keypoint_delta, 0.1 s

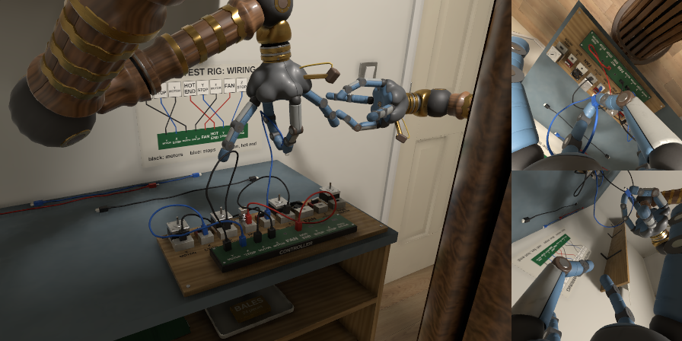R 236 198 983, -99 0 -15, -1 -100 0, 24, tips 0 -22 179, 146 0 157, 0 22 179, -144 0 159. L 64 240 760, 13 99 7, 47 0 -88, 5, tips 0 11 178, 139 0 161, 0 -13 178, -142 0 159. Base. Camera 451, 0 37 93, 100 -1 0

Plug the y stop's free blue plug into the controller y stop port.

R507500504501503499501494499t500500499m500500499r498500498 L556505483463503485467503478t500469475i501500499m500543461 B500500500
